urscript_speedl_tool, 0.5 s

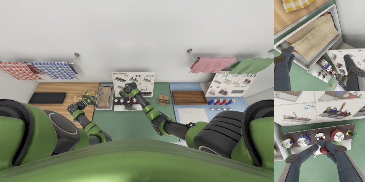R -102 850 354, 6 100 0, 100 -6 0, 0, tips 0 -11 144, 12 3 146, -12 7 145. L -367 832 339, 32 83 46, 53 -56 64, 126, tips 0 75 145, 12 -74 147, -12 -74 147. Base. Head 0 63. Camera 959, 0 89 46, 100 0 0

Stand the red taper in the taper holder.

speedl(in_tool([0.000, 0.000, 0.000, 0.00, 0.00, 0.00]), a=5) # right
rq_move(227) # right
set_thumb([0.000, -0.024, 0.006]) # right
set_index([0.000, 0.000, 0.000]) # right
set_middle([0.000, 0.010, -0.002]) # right
speedl(in_tool([0.000, 0.000, 0.000, 0.00, 0.00, 0.00]), a=5) # left
rq_move(0) # left
set_thumb([0.000, 0.000, 0.000]) # left
set_index([0.000, 0.000, 0.000]) # left
set_middle([0.000, 0.000, 0.000]) # left
set_base([0.000, 0.000, 0.000])
set_head([0.00, 0.00])
